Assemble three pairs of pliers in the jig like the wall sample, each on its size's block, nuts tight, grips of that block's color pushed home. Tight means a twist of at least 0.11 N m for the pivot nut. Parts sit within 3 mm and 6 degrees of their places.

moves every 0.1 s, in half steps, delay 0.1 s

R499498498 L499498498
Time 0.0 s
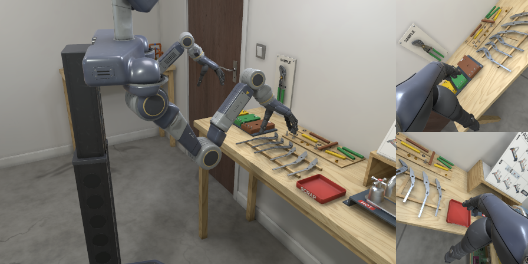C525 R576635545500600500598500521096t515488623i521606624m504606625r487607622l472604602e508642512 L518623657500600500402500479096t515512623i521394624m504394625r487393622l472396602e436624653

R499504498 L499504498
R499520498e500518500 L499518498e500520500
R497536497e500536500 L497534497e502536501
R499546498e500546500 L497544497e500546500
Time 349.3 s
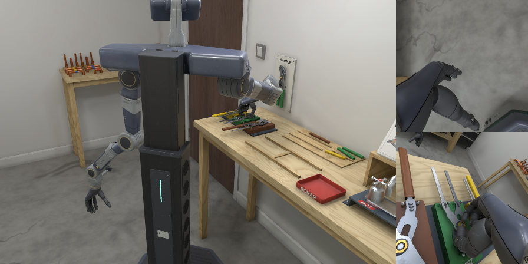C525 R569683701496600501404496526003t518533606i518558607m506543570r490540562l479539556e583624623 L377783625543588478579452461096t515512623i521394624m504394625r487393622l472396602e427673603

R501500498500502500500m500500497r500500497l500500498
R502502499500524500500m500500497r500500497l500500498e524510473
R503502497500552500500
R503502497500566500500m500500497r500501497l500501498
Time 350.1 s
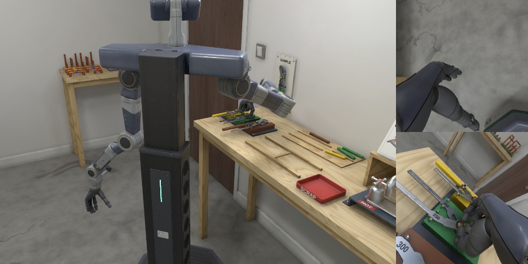C525 R570683701499600503449497586003t518533606i518558608m506544564r490541557l478541552e596632602 L377783625542588478579452461096t515512623i521394624m504394625r487393622l472396602e427673603

R501502496500582500500e481552468
R501502496500582500500m500501499r500501499l500501499
R502502494500584500500
R501502496501586498500
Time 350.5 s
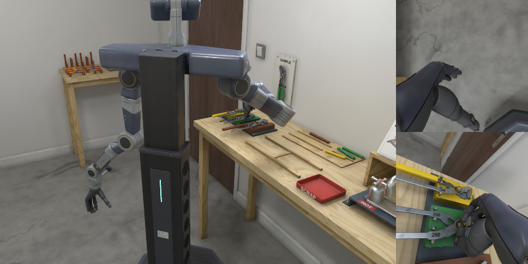C525 R570684701500600503508497600003t518533606i518558608m506545563r490542556l478542551e592641598 L377783625543588478579452461096t515512623i521394624m504394625r487393622l472396602e427673603

R499502496501594498500
R499502496500602500500
R499502496500608500500e443500574
R499502496498612499500
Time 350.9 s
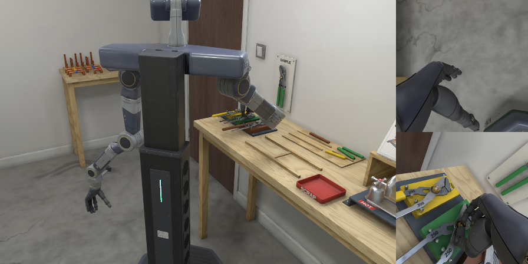C525 R570684700502600503573496568003t517533606i518558608m506545563r490542556l478542551e582644609 L377783625542588478579452461096t515512623i521394624m504394625r487393622l472396602e427673603

R499502496498612499500
R499502496498610499500e419466586
R499502496498602499500
R499502496498592499500
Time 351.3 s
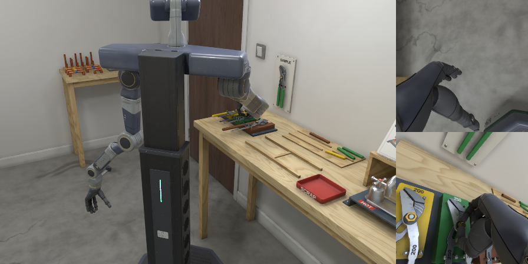C525 R570684700504600501600496495003t517533606i518558608m506545563r490542556l478542551e566638627 L377783625543588478579452461096t515512623i521394624m504394625r487393622l472396602e427673603

R497502495498576501500t501504498i501494497
R497502495498542501500t500501499i500499499
Rt500499500i500501500
Rt500497500i500502500
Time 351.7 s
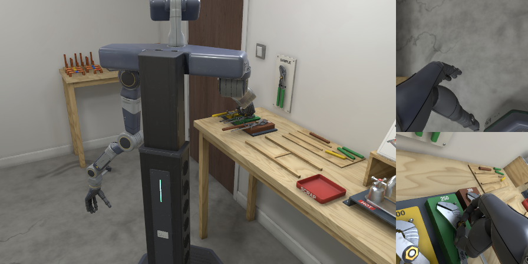C525 R570684700504600498592496461004t517533606i518559608m506545563r490542556l478542551e556632634 L377783625543588478579452461096t515512623i521394624m504394625r487393622l472396602e427673603

R501500496500500500500t500496500i500504500
Rt500496500
Ri499504500m500499502r500499501l500499501
Rt500500501m500499505r500497503l500500503
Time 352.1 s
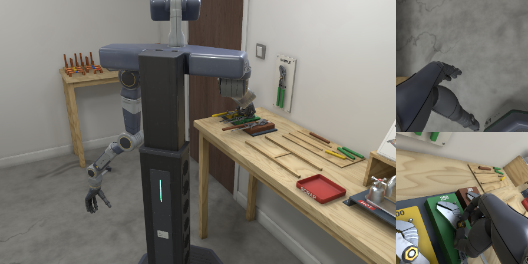C525 R570684700504600498592496461010t517529606i518563608m506545563r490542556l478542551e556632635 L377783625543588478579452461096t515512623i521394624m504394625r487393622l472396602e427673603

R501498498502490501500m500499506r500498506l500499504
R502498499501458502500m500500506l501498506
R505498497499430502500m500500506e565540451
R505498495500412500500m500500505r500500502l500499502
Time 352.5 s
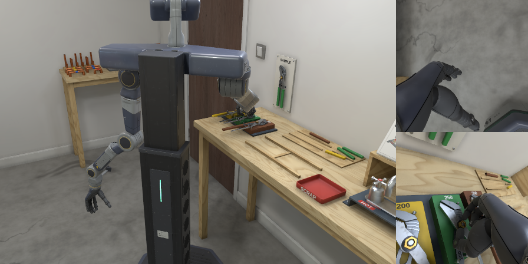C525 R570684700503600499599496488010t517530607i517565608m506544570r490540562l478540557e564637628 L377783625543588478579452461096t515512623i521394624m504394625r487393622l472396602e427673603

R503500497500400500500r500500502l500500502
R501500498500394500500r500500502e577530419
R500498500500392500500m500500501r500500502
R500498500500390500500r500500502e565512418
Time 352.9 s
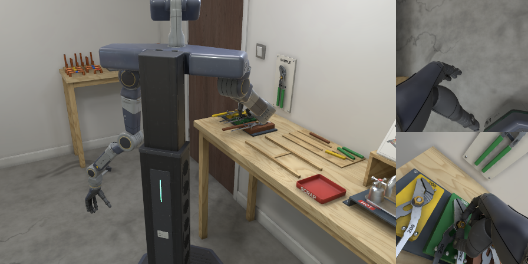C525 R570684700503600502572497569010t517530607i517565608m506544574r490540565l478540559e580644611 L377783625543588478579452461096t515512623i521394624m504394625r487393622l472396602e427673603

R500500500501390502500l501499501
R500498500501398502500e550488443
R499498502502406501500
R501498502500412500500
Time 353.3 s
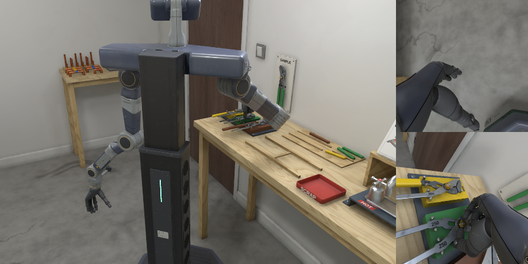C525 R570684700501600503506497600010t517530607i517565608m506544574r490540566l479539560e591643599 L377783625543588478579452461096t515512623i521394624m504394625r487393622l472396602e426672603

R501498502499416502500
R501496502501420502500
R501496502501420502500
R500496500499416502500
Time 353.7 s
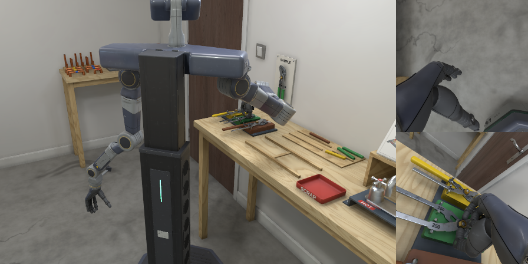C525 R570684701499600503454497589010t517530607i517565608m506544574r490540566l479539560e593637601 L377783625542588478579452461096t515512623i521394624m504394625r487393622l472396602e426673603

R498496499500412500500t501503500i501496500
R498498501502418501500t501505500i501494500
R496498501502424501500
R496498499500430500500t500502500i500494500
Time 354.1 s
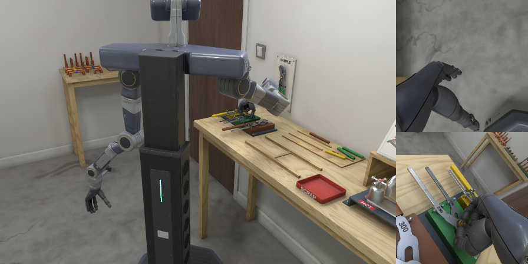C525 R570684701497600501409496541005t518532608i518560609m506544574r490540566l479539560e588630616 L377783625542588478579452461096t515512623i521394624m504394625r487393622l472396602e427672603

R497498497500454500500t500499498i500498499
R499498498500482500500t500503497i501496497m500500498r500501499l500500498
Rt501507495i501495496m500500497r500500497
Ri501495497m500500497l501500497
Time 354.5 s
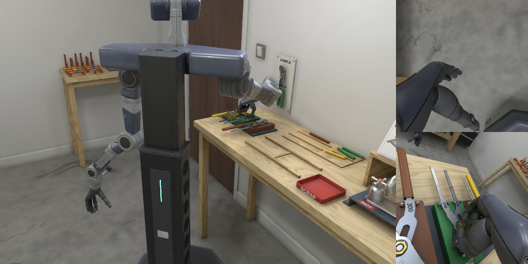C525 R569684701496600501404496527003t518533606i519558607m507544572r490540565l479539558e582625623 L377783625543588478579452461096t515512623i521394624m504394625r487393622l472396602e427673603

Rt501508497i501493497m500500497r500500497
Rm500500497r500500497l501501497
R501498496500510500500m500500497r500500497
R503500497500538500500m500500497r500500497l500500498e537524452
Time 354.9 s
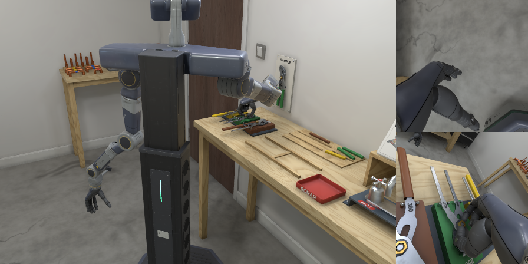C525 R569684701496600501405496530003t518533606i518558608m507544569r491540561l479540555e583626622 L377783625543588478579452461096t515512623i521394624m504394625r487393622l472396602e427672603

R503500497501562498500m500500497r500500497l500500498
R503500495500572500500
R503500495502580501500m500500497r499501498l500501498
R501500496500586500500
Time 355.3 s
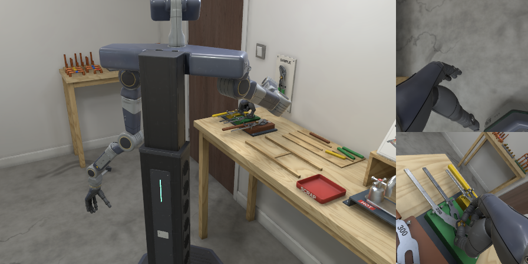C525 R570684701498600502432497573003t518534606i518558608m507544565r491540558l479540553e592634606 L377783625542588478579452461096t515512623i521394624m504394625r487393622l472396602e427673603

R499500496500586500500e499544448
R499500496500584500500m500501498r500501499l500501499e479554463
R501500496500586500500
R501500496501588498500
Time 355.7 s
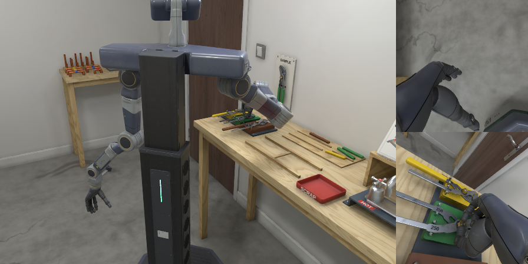C525 R570684701499600503489497599003t518534606i518558608m507545563r490541557l478541552e590644598 L377783625543588478579452461096t515512623i521394624m504394625r487393622l472396602e427673603

R499500496501592498500r500501499l500501499
R499500496501598498500
R499500496500604500500
R499500496500610500500e446496571
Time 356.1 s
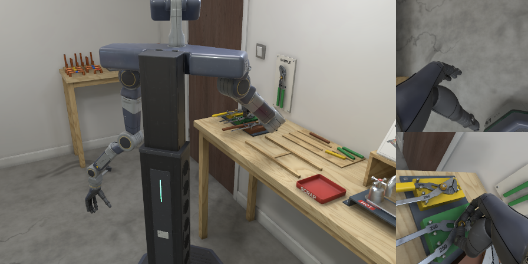C525 R570684700501600503557497582003t518534606i518558608m507545562r490542556l478542551e581649604 L377783625542588478579452461096t515512623i521394624m504394625r487393622l472396602e427673603

R499500496499612498500
R499500496499610498500
R499500498499610498500e427458590
R499500498499602498500
